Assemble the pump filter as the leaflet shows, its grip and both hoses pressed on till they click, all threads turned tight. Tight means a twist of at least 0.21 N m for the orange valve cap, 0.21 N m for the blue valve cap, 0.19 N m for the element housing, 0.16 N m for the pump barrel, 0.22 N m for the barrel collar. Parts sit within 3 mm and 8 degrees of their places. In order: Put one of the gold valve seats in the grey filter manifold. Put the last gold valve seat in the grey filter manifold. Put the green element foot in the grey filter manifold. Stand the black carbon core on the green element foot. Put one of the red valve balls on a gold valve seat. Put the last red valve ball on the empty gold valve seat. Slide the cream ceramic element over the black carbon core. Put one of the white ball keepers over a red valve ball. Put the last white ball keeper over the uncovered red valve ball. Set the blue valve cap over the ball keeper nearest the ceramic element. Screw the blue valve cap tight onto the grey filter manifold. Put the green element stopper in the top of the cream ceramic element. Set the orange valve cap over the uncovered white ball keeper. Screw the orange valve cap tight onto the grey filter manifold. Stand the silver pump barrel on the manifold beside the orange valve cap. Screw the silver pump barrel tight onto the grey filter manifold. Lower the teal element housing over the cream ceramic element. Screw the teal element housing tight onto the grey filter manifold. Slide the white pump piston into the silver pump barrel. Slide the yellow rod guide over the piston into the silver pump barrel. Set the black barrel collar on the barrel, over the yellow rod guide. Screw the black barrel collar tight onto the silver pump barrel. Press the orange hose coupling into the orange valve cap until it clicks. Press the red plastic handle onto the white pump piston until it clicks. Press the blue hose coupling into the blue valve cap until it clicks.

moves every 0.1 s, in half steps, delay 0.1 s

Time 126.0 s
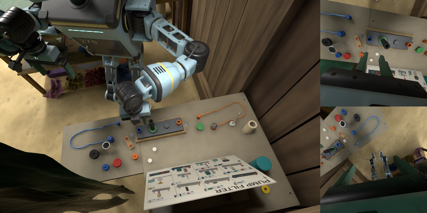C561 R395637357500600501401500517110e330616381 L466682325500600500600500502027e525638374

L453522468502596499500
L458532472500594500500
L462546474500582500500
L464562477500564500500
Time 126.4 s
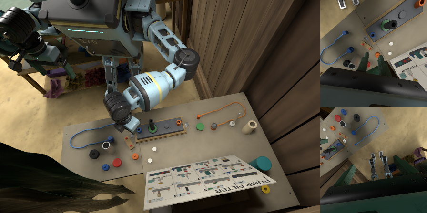C561 R395637357500600501401500517110e330616381 L456687318500600500578500437027e515640367

L470588480498538501500e471532485
L479608486e478538492
L488608491
L496596498
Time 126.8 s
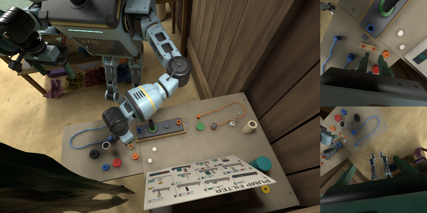C561 R395637357500600501401500517110e330616381 L450707314500600500561500421027e509647364

L500572500500500500500
L500546500
L497520500
L500506500
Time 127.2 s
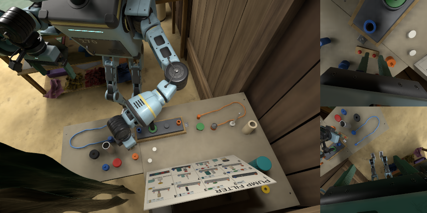C561 R395637357500600501401500517110e330616381 L450721314500600501561500421027e507654364

hold
hold
L500500500
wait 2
L499506496
L499510493
L498514494
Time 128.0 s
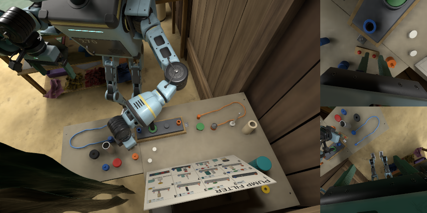C561 R395637357500600501401500517110e330616381 L450722314500600500561500421027e506655364

L500514497
L500510500
hold
L500500500
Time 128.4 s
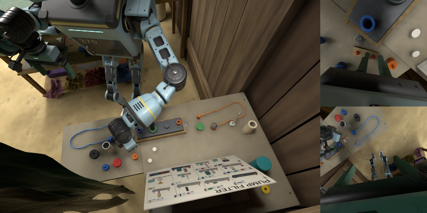C561 R395637357500600501401500517110e330616381 L450724313500600500561500421027e505656364

L500500500500500500480
hold
hold
hold
L500498500
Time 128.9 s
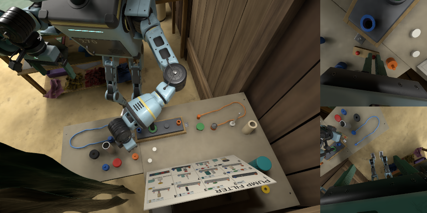C561 R395637357500600501401500517110e330616381 L450724313500600500561500421011e505656364

L500488500
L500474500500498500500
L500454500
L502442499
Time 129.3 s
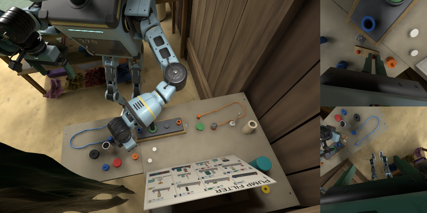C561 R395637357500600501401500517110e330616381 L450722313500600500561500421010e506655364

L500444500
L500456500
L500476500
hold
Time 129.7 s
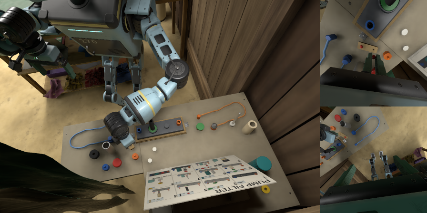C561 R395637357500600501401500517110e330616381 L450710313500600500562500421010e507650363

hold
B501500501
B505503509
B514508525
B524514542
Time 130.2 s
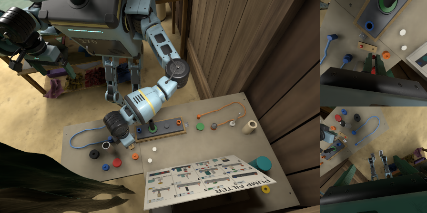C561 R396637357500600501401500516110e331616379 L451709313500600500562500422010e508650363

B532518555
B537522563
B539523566
B537521563
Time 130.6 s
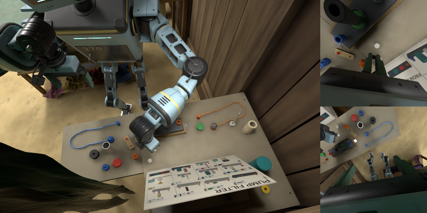C561 R418637342500600501400500501110e350616355 L480710307500600500573500432010e528650366

B531518555
B524514542
B515508526
B505503510
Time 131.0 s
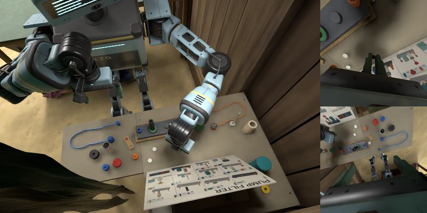C561 R445637329499600501401500484110e375616331 L511710305500600500584501445010e549650372

hold
hold
hold
hold
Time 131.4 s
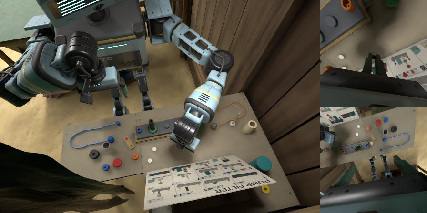C561 R447637329500600501402500482110e378616329 L514709306500600500585500447010e551650373

hold
hold
hold
hold
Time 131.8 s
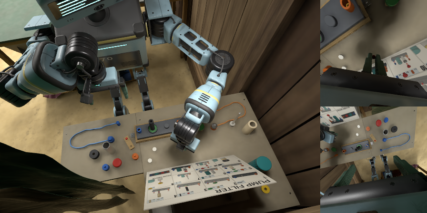C561 R447637329500600501402500482110e378616329 L514709306500600500585500447010e551650372

hold
R498516497500518500483e486492501 L499498508500514500500
R495534494500538500460e468476504 L497496520500532500500
R491558489500562500465e456464509 L497496532500552500500
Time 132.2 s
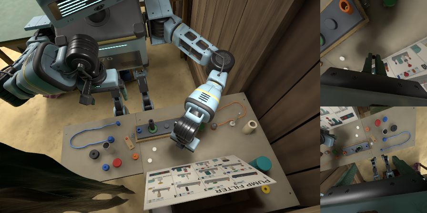C561 R447640328500600501400500491096e377615329 L514709307500600500580500441010e551650373

R489576486499582498460e458470507 L496494544501570502500
R488598484499594498469e463502498 L496496551503582500500
R491608485499596498467 L495492549502588499500
R492620486500578500500 L494494548502590499500
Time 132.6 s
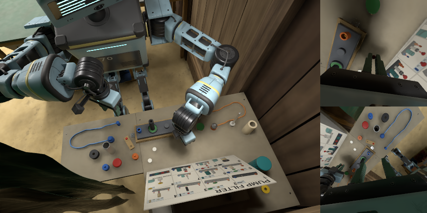C561 R445658325500600500414500551038e369611330 L513708316500600500538500408010e556648378

R493624488500552500500 L495494546503590500500
R494628492499526498500 L496496544503590500500
R496630495e496562488 L495498539503592500500
R499628498e505562491 L497498535503592500500
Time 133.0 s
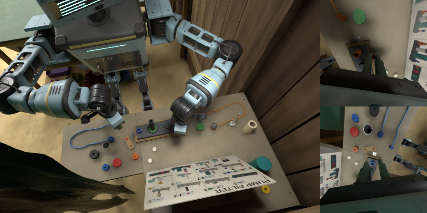C561 R444685323500600500435500576027e366623327 L512707326500600500471500404010e560648384

R500626500500500500500e505562494 L497498535501586502500
R500620500e512562496 L496502544500566500500
R500608500e512558499 L495506549500544500500
R500580500 L496514541502522499500
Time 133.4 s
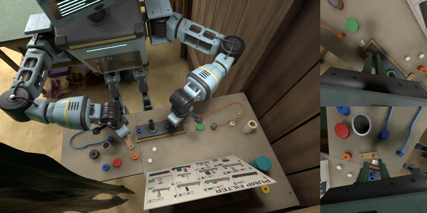C561 R444712323500600500436500576027e368637325 L511707335500600500425500434010e564647389

R500550500 L497518525
R500524500 L499514511
R500508500
hold
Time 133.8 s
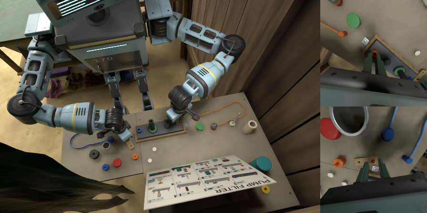C561 R444721323500600500436500576027e369644325 L510710340501600500421501439010e565648392

hold
L500500500
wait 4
L499504498
L499506496
L500510497
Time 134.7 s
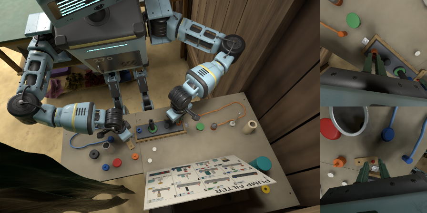C561 R444721323500600500436500576027e369644325 L510710339501600500421501439010e565648392

L502514499
L500510500
hold
hold
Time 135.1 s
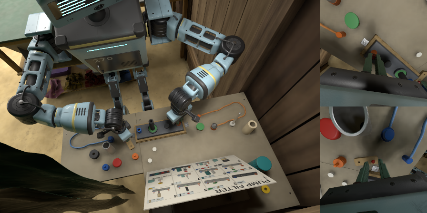C561 R444721323500600500436500576027e369644325 L510712339501600500421501438010e565649392

hold
R500508500 L500500500498500501511
R500516497
R500520497 L500502500500498500500
R500516497500500500480
